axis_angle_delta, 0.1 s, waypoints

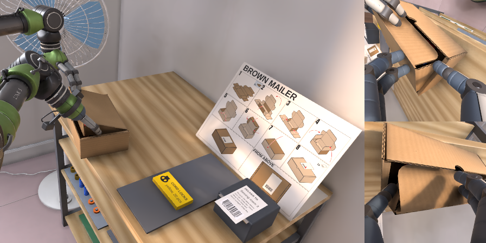R 430 -77 873, 58 14 -80, -2 99 16, 90, tips 0 -52 146, 12 51 147, -12 59 146. L 502 67 884, -10 -73 -68, 4 68 -73, 38, tips 0 20 144, 12 -39 147, -12 -31 147. Base. Camera -100 -666 1433, 74 38 -56, 54 -83 15

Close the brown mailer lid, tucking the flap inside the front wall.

right position: 0.2 -0.2 -0.2; rotation: 0.71 0.12 -0.69 2.3; gripper: 8.9; thumb: 0.0 -0.2 0.0; index: 0.0 -0.1 0.0; middle: 0.0 -0.6 0.1
left position: -0.2 -0.1 -0.4; rotation: -0.08 0.93 -0.36 0.5; gripper: 2.4; thumb: 0.0 -0.2 -0.1; index: 0.0 0.6 0.0; middle: 0.0 0.3 0.0
base: 0.0 0.0 0.0
